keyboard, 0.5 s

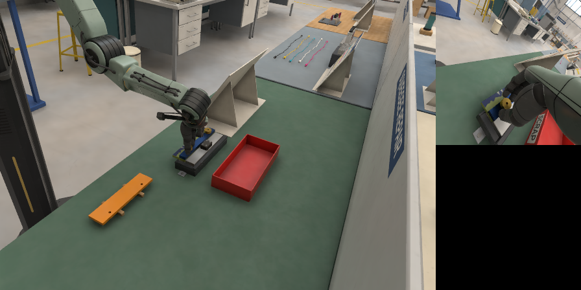R -41 636 887, 0 100 -1, 3 1 100, 29, tips 20 31 149, 32 80 150, 8 79 150, -14 52 68. Base. Camera 712, 6 57 82, 100 -10 0

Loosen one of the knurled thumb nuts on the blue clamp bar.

> e48 thumb 0 1 0 index -1 0 0 middle 0 2 0 ring 1 -3 8
